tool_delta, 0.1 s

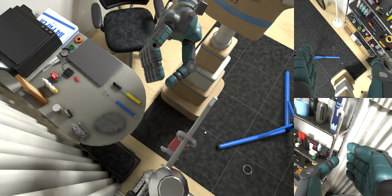R 52 475 231, -32 25 -92, -92 -32 23, 20, tips 0 -24 180, 43 21 184, 14 21 184, -14 21 184, -43 21 184. L 766 462 150, 6 91 -41, -96 -6 -27, 156, tips 0 97 180, 43 -93 183, 14 -93 183, -14 -93 183, -43 -93 183. Camera 1350, 2 94 34, 100 -2 0

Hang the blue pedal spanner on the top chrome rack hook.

R444503497502489487499t500500500i500500500m500500500r500500500l500500500 L500500500500500500500
